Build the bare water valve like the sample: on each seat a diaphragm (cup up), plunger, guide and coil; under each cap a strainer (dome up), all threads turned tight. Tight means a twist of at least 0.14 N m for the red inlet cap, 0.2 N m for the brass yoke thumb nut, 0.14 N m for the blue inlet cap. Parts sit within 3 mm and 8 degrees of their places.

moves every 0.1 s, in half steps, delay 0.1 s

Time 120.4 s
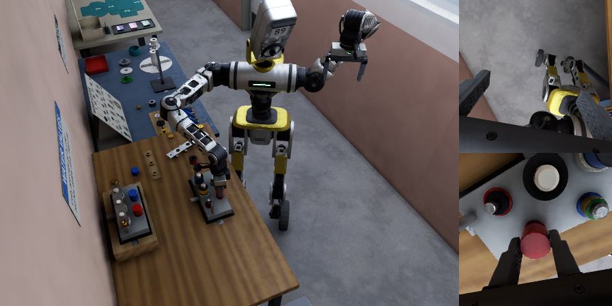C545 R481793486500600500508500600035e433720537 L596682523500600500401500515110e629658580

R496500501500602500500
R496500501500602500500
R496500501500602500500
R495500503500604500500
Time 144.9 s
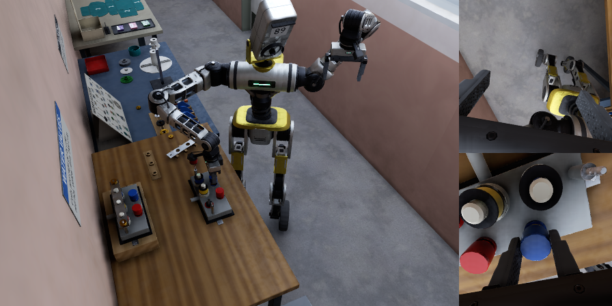C545 R473793505500600500504500600035e420721550 L596682523500600500401500515110e629658580

R500500500500610500500
R500500500500610500500e500502500
R500500498500608500500
R500500498500608500500
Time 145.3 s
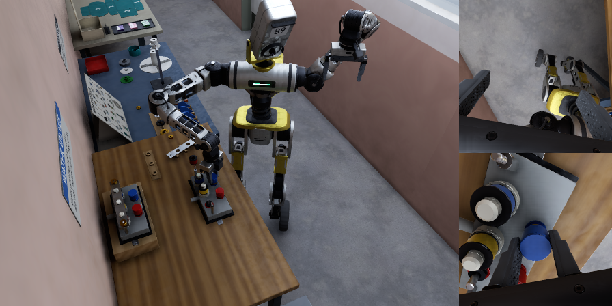C545 R473793505500600501569500572035e420722550 L596682523500600500401500515110e629658580

R500500500500610500500e500500500
R498500500500610500500
R498500500500608500500
R498500500500608500500
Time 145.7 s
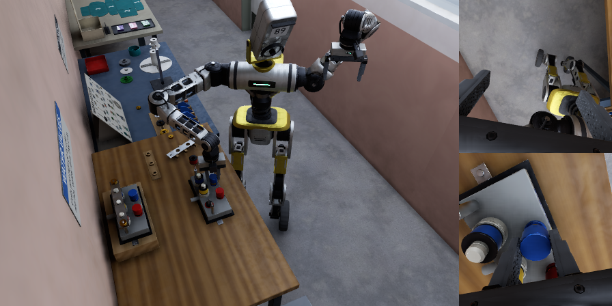C545 R473793505500600500599500487035e419723550 L596682523500600500401500515110e629658580

R498500500500610500500
R498500500500610500500e502500498
R498500500500608500500
R498500500500608502500
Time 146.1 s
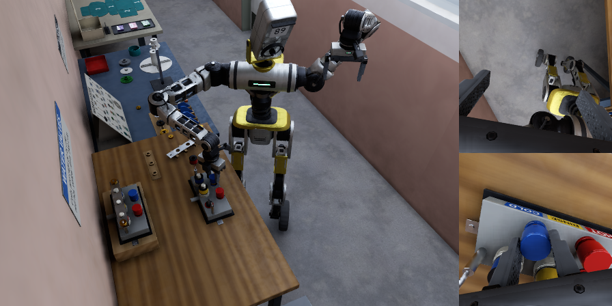C545 R473793505500600500565500424035e419723550 L596682523500600500401500515110e629658580

R498500500500610502500
R498500500500610500500
R498500502500600500500e500498500
R498500502500562500500
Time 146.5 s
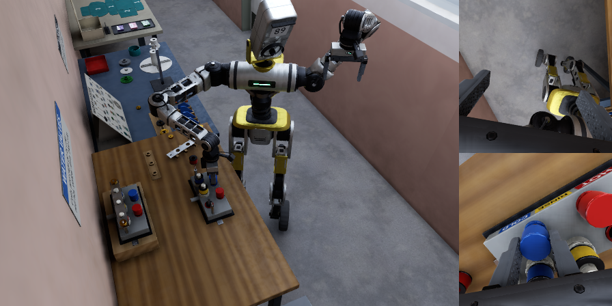C545 R473793505500600500490500401035e419724551 L596682523500600500401500515110e629658580

R500500502500522500500
hold
hold
R498500502500500500510
R498500502500500500509
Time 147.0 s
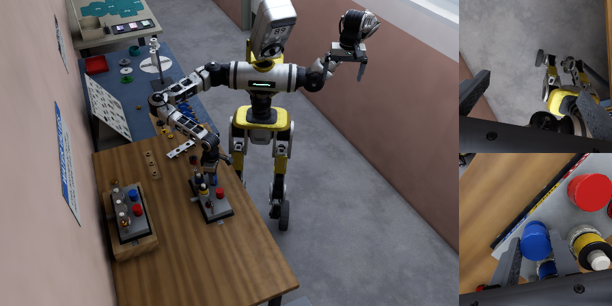C545 R473793505500600500480500402035e419724551 L596682523500600500401500515110e629658580

hold
hold
R502500498500492500500
R502500498500454500500
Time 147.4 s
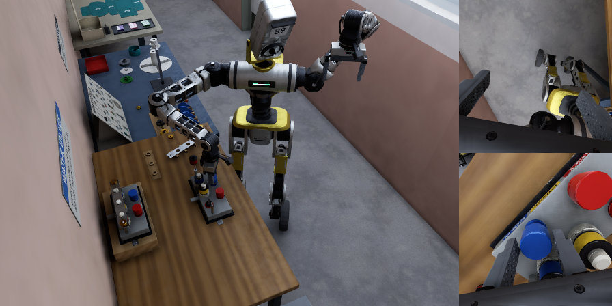C545 R473793505500600500480500402044e419724551 L596682523500600500401500515110e629658580

R500500500500414500500
R500498500500398500500
R500498500500394500500
R500500500500392500500
